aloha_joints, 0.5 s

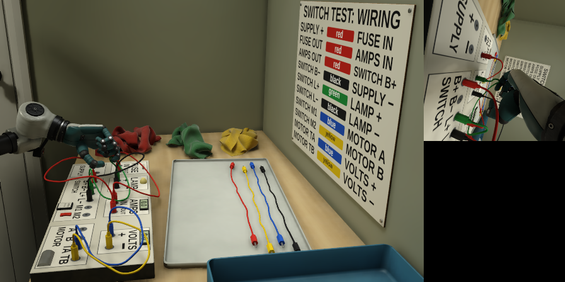R joints -10 29 107 -29 -55 -2, 420 -492 96, 12 -85 -52, 99 14 1, 11, tips 18 28 107, 17 66 108, 6 43 76, -10 40 66, -22 40 58. Torso joints 348. Base. Camera -113 -1430 503, 65 69 -31, 73 -69 0
[-0.173, 0.507, 1.870, -0.507, -0.955, -0.041, 0.12, 0.018, 0.028, 0.107, 0.017, 0.066, 0.108, 0.006, 0.043, 0.076, -0.010, 0.040, 0.066, -0.022, 0.040, 0.058, 0.348, 0.000, 0.000, 0.000]

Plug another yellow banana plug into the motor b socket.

[-0.069, 0.636, 2.045, -0.279, -1.254, -0.009, 0.12, 0.018, 0.028, 0.107, 0.017, 0.064, 0.108, 0.006, 0.044, 0.075, -0.010, 0.040, 0.067, -0.021, 0.039, 0.060, 0.348, 0.000, 0.000, 0.000]
